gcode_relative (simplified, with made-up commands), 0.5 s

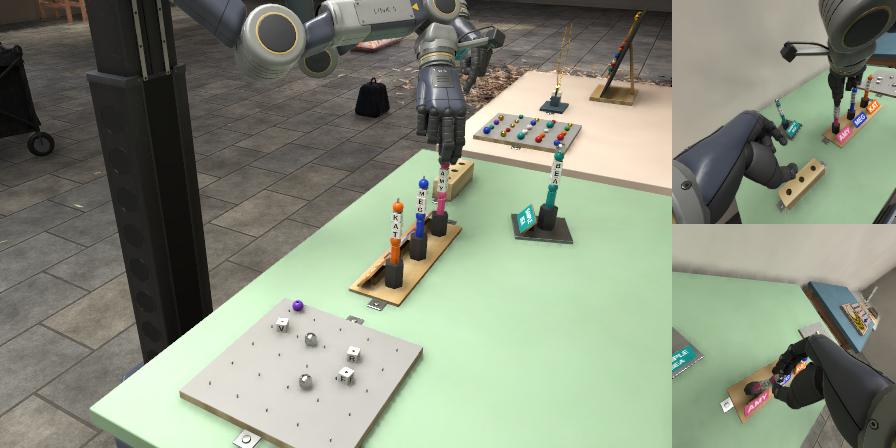R 520 75 148, 0 0 -100, 54 -84 0, 21, tips 14 29 124, 24 65 125, 7 65 125, -10 40 66, -21 40 59. L 451 303 204, 1 -41 -91, -93 33 -15, 18, tips 15 -23 124, 15 -71 126, 6 -43 74, -10 -40 66, -21 -39 59. Base. Camera 824 -792 487, -45 76 -47, 86 51 0

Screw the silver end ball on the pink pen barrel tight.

T1 G91 G1 X-0.1 Y-0.4 Z-0.4 A-0.1 B0.2 C45.2 S20.1
T2 G91 G1 X-0.1 Y-0.4 Z0.1 A0.0 B0.0 C0.0 S18.1
